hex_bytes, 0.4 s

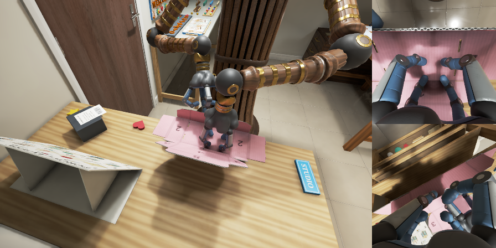R 89 532 582, 7 81 -58, 9 -58 -81, 15, tips 0 0 179, 35 0 132, 0 34 132, -34 0 132. L 131 575 452, 0 100 0, 89 0 45, 54, tips 0 36 179, 38 0 179, 0 -37 179, -37 0 179. Base. Camera 1396, 0 73 69, 100 0 0

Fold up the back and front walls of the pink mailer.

84571C7A17E0931671F5B8008037F98008008008008008008008008008008008008008008009DD8008008007EC80A8088008008007F37FE7FD800800800
